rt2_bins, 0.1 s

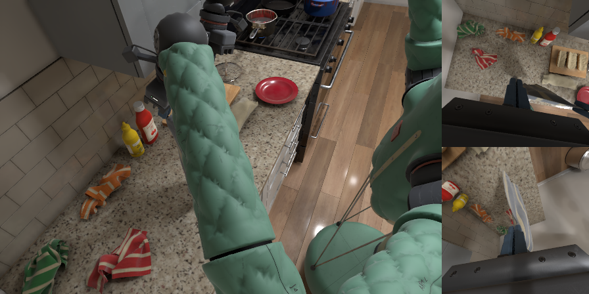R 686 144 931, 15 39 -91, -94 35 0, 2. L 726 287 934, 42 -6 -91, -14 -99 0, 2. Base. Camera 411 681 1366, 27 -58 -76, -94 -33 -8

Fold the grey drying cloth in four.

0 128 128 128 128 128 128 255 128 128 128 128 128 128 252 128 128 128
